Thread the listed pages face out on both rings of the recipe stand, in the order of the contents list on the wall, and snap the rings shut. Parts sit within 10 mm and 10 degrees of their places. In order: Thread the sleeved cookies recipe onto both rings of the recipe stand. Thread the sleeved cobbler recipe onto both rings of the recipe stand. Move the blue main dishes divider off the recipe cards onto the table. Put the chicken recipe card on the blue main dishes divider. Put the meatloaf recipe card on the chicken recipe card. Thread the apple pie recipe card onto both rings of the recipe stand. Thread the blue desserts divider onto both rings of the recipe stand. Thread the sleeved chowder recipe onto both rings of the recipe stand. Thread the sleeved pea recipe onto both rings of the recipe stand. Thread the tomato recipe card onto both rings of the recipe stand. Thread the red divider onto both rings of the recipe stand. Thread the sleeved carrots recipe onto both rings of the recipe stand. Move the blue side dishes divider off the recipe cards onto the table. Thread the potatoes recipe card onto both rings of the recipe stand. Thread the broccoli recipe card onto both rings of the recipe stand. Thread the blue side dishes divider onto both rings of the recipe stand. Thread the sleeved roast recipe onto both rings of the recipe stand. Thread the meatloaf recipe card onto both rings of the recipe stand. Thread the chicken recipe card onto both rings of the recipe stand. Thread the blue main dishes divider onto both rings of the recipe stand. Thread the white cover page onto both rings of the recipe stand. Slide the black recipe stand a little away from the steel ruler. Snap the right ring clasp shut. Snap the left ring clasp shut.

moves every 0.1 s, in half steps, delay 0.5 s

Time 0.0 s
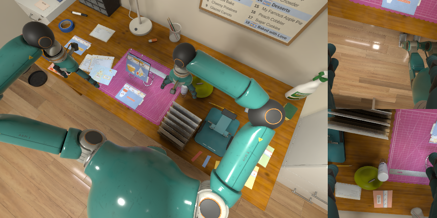C570 R514660330499600500408499540126t500425646i512574647m488574647e573615286 L411646338500600501592500460126t500575645i512426647m488426647e363608284

hold
R500492500e501506504 L500494500
R498476499502500500500e499512511 L500478498502500500500e489494507
R497458497e496504509 L499460496e485484512
R498444499502500500500e491492504 L497448497502500500500e485476514
R500440498502500500500e486484502 L497444497502500500500e487474516
R500450498502500500500e486478495 L499450496e488474518
R500454498e485472489 L500456498e487476520
R498456499e482470486 L500458500e488488532
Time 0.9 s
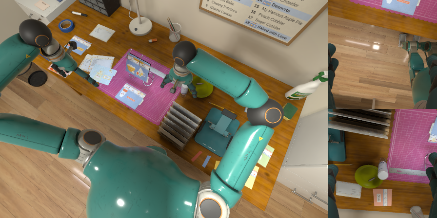C570 R514656330499600501408499540126t500425646i512574647m488574647e573616287 L411643338501600502592500460126t500575645i512426647m488426647e362607284

R498462500e481474484 L498464500e486514549
R500470502e477482483 L497474503e491524554
R501480506498500500500e474488480 L503476505e499500535
R502500508496500501500e476504488 L508488508497502503500e506478515
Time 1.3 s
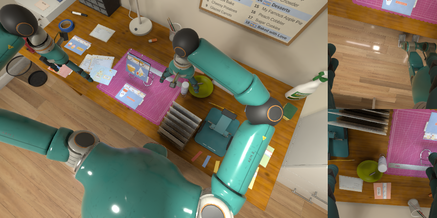C570 R514643329500600502408499540126t500425646i512574647m488574647e570612287 L410631337501600503592500460126t500575645i512426647m488426647e359602287

R503514505e487518499 L506504507
R503514503498500500500 L503510505
hold
hold
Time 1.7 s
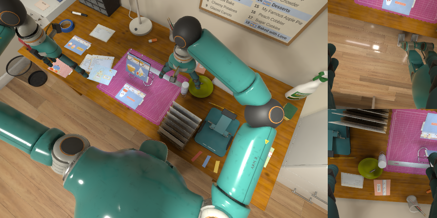C570 R514635329500600502408499540126t500425646i512574647m488574647e566607284 L410623337502600503592500460126t500575645i512426647m488426647e357603296

hold
B500501500
B500503499
B499506498
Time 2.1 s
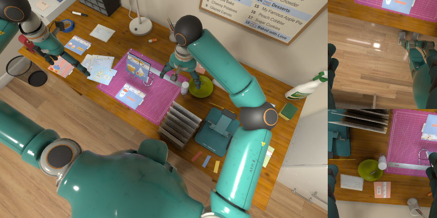C570 R514637331499600499408499540126t500425646i512574647m488574647e563609282 L411624338500600500591500460126t500575645i512426647m488426647e358600299

R498498500 B499510498
B499513497
B498516496
B498519496
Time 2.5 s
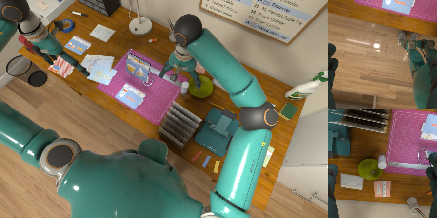C570 R514637330499600500408499540126t500425646i512574647m488574647e563608282 L411623338500600501591500460126t500575645i512426647m488426647e358600298

B498521495
B498524494
B497527494
B497529493
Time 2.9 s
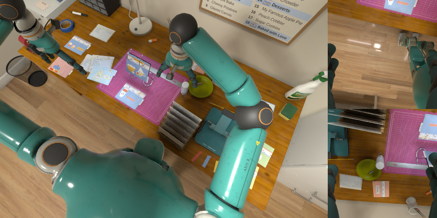C570 R511636331499600500409499541126t500425646i512574647m488574647e560608283 L407623340500600501591500459126t500575645i512426647m488426647e354600300

B497531492
B497533492
B496534492
B496536492
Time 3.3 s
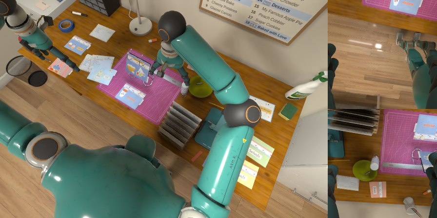C570 R503637334499600500409499542126t500425646i512574647m488574647e552608284 L400623344500600501591500457126t500575645i512426647m488426647e347600305

B496537491
B496539491
B496540490
B497540490
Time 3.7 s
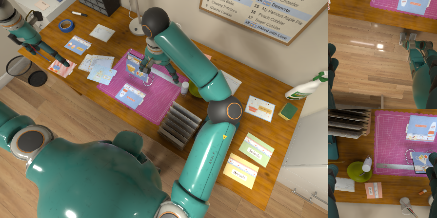C570 R493637337499600500410499544126t500425646i512574647m488574647e541608287 L390623350500600501590500455126t500575645i512426647m488426647e336600312

B497540490
B496540491
B496540491
B496539491
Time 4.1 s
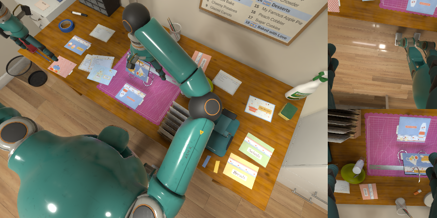C570 R480636342499600500412499547126t500425646i512574647m488574647e527608290 L377623357500600501588500453126t500575645i512426647m488426647e323600320

B496538491
B496537491
B497536491
B497535491
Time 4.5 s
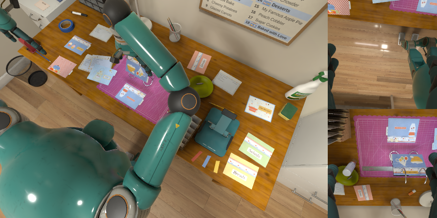C570 R467637347499600500413499549126t500425646i512574647m488574647e512608294 L365623365500600501587500451126t500575645i512426647m488426647e309600330

B497532492
B497531493
B497528494
B497526494
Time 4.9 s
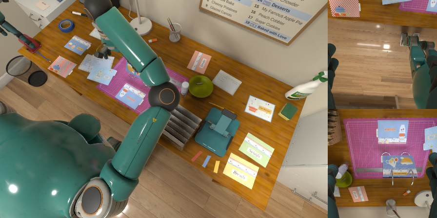C570 R454636352499600500414499552126t500425646i512574647m488574647e498608298 L353623373500600501586500448126t500575645i512426647m488426647e296600340

B497523494
B498521495
B498518496
B499515496
